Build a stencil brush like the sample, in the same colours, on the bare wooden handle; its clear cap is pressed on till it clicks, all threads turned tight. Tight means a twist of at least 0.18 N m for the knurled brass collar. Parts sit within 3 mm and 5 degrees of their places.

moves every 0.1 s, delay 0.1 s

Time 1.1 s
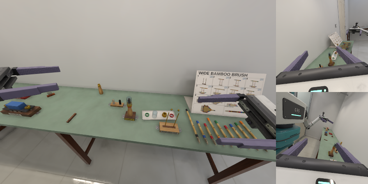C537 R559560294401513511508484598128e622590223 L429542327585512552551508414128e387591245

hold
R500497500 L500497500
R500490500e500491500 L500490500e500490500
R500482500e500481500 L500482500e500482500
R500477500e500477500 L500477500e500478500
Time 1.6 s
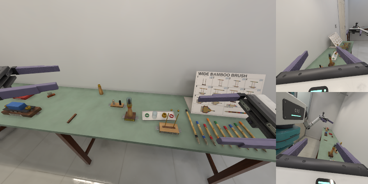C537 R553555294402513511509484598128e616587223 L424537327585512551551508414128e380588246

R500477500e500478501 L500477500e499478500
R500481500e500480500 L500481500e500480499
R500488500e499486498 L500488500e502487498
L500496500
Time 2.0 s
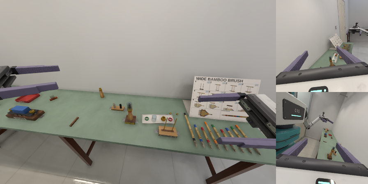C537 R554558296402514511509483598128e617588225 L425540329585512551551508414128e381589248

hold
hold
hold
hold
B504500504
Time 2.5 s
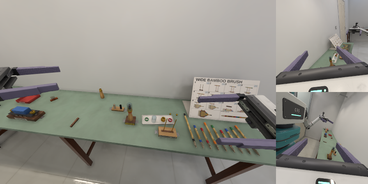C537 R554559296402513511509484598128e617589225 L425541329585512551551508414128e382590248

B515500517
B531501534
B543502546
R499501503 L499502503 B546502549
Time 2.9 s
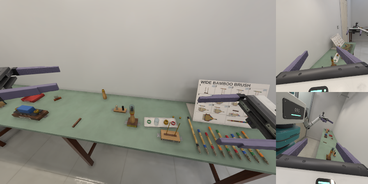C537 R555556295402513512509483598128e618586228 L426538328585512551550509414128e382588248

B539501542
B524501527
hold
R500499497 L501498497
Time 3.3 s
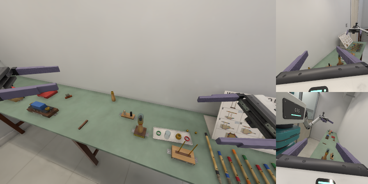C537 R554560297401513510507484598128e618590226 L424542328584512552552508415128e382591246

hold
hold
hold
hold
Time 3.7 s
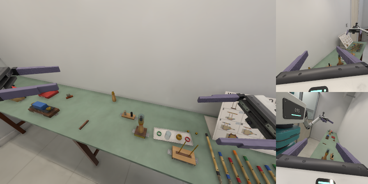C537 R553562298401513511508484598128e617592226 L424544330585512552551508414128e381593249

hold
hold
R508505496498503498460 L502510510498497501496
R517509492496507496460 L505522520496495502488
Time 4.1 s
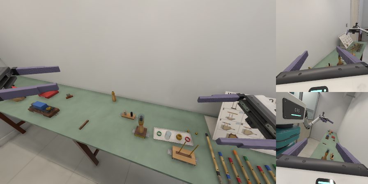C537 R554560296401513510508484598128e618590225 L425542328585512552551508415128e382591246

R523513497495511494460 L508531528495492503500
R525515505494513493500 L508538535494490504482
R522514510493513493460 L508541537494490504500
R517512512493513493460 L509541537494489504493
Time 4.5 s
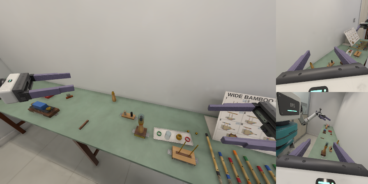C537 R563565295406523524522490597090e622587214 L428555340578520560560504420109e383593245

R515510514493514492471 L509541537493489504500
R516510516493514492500 L508541537493489505492
R516512517493514492500 L508540538493489505500
R516515517493514492500 L508540537493489504493
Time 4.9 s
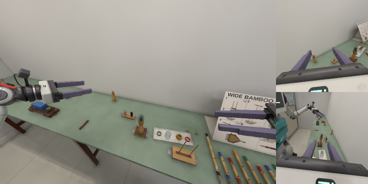C537 R570570301416536539541496591049e625581209 L432573356566530568571501430094e384593247

R514519516493514492500 L507540537494489504500
R512523515493514493500 L507541537494489504493
R511530515494512494500 L508541537493489504500
R508537514495510495500 L507540536493489505492e526514528
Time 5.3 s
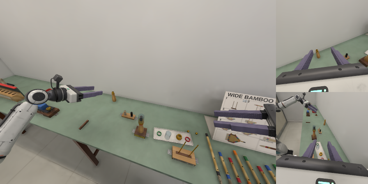C537 R576577308428549550557499582049e628576206 L435588370555540573580499440080e385592255

R504544513497507496500 L507540536494489505500e543525529
R501548512498505497500 L508539535494489504496e554527529
R498550510498504498500 L507534530494490503500e552521525
R496550508498503498500 L506526523495493503500e543514519
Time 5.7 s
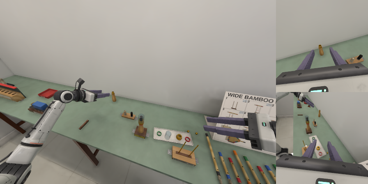C537 R579597314440557555568500574049e627579205 L439608388538551577589500455068e401600267

R496550507498503498500 L503514512497496502500e526507511
R496548507499503498500 L500504504
R496540505499503498500 L499500500500499500500
R497530504499503499500
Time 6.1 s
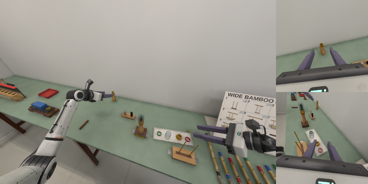C537 R577619318444560557571500571049e621587205 L440615394532556576592500461068e413604272

R499516503
hold
hold
hold
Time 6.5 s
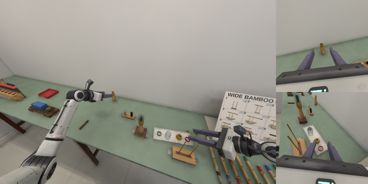C537 R576627319445561557573500569049e619590206 L440615394532556577592500462068e413604272

hold
R500500500
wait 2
R499506501500500500488 L501507504500500500488e509503502
R497514502 L503516508e518505503
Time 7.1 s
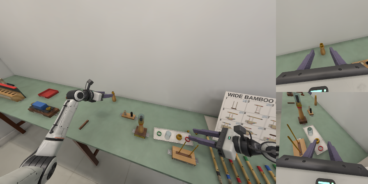C537 R576627319446561557573500569049e619590206 L440616394532556577592500462068e413604272

R496522504500500499500 L505525512
R495527504 L506529514
R497523503 L506531515
R498517502499500500500 L506530515
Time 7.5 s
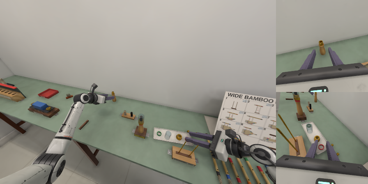C537 R574637321446562557572500569037e616594207 L442627400532556576592500462056e420605274

R500512500 L506527514
R500509500 L506522514
L506516514
L505511513
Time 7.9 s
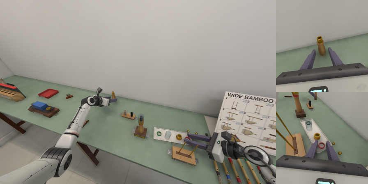C537 R574641321446562557573500569037e614596208 L445637405532556576592500462056e424604279

L504507510
L504505507
L502503504
hold
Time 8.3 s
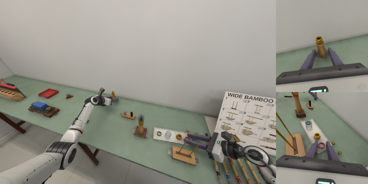C537 R574641321446562557573500569037e614596208 L447641410532556577592500462056e427601283

hold
L500500500500500500468
hold
hold
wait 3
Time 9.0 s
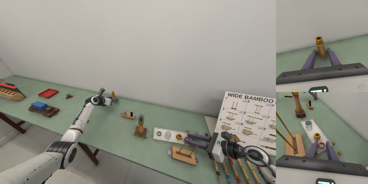C537 R574641321446562557573500569037e614596208 L447641410532556577592500462049e427601284

hold
hold
R500501500500500500497
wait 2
R500501500500500500497
R500501500500500500497
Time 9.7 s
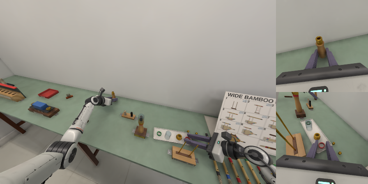C537 R574641321446562557573500569034e614596208 L447641410532556577592500462034e427601284

R500501500500500500497
R500501500500500500497
R500501500500500500497
R500501500500500500497
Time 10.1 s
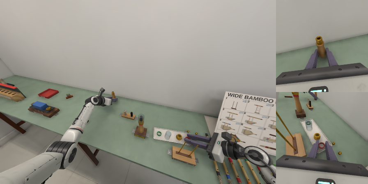C537 R574641321446562557573500569029e614596207 L447641410532556577592500462034e427601284

hold
R500501500499500499497
hold
R500501500500500500500
hold
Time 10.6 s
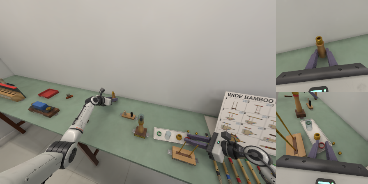C537 R574641321446562557573500569028e614596208 L447641410532556577592500462034e427601284

hold
R500499500 L500492500
R500495500 L500483498
R500488500 L501476489500504500500
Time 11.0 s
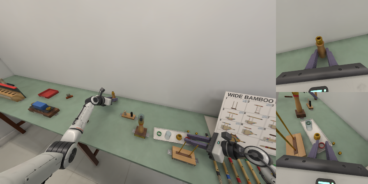C537 R574641321446562557573500569028e614596207 L447640410532556577592500462034e427601283

R500483500 L504473476500508500500
R499481500 L507473464500512500500e476508479
R499479501 L508475456500515499500
R498475502e504496504 L510477452500517499500
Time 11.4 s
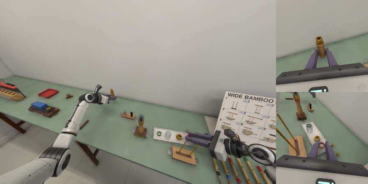C537 R574635321446562557573500569028e616593207 L448629401539556573588501453034e421604277

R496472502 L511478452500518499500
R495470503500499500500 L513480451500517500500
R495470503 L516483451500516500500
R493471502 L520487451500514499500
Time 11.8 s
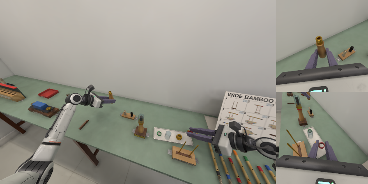C537 R572623322446562557572500569028e619591209 L453619380556556562574501433034e411606267

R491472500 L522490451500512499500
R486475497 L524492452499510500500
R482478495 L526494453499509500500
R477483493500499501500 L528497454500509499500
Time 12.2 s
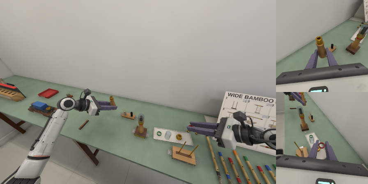C537 R568611321446562557572500569028e621588212 L462614359565556551561501421034e407608257

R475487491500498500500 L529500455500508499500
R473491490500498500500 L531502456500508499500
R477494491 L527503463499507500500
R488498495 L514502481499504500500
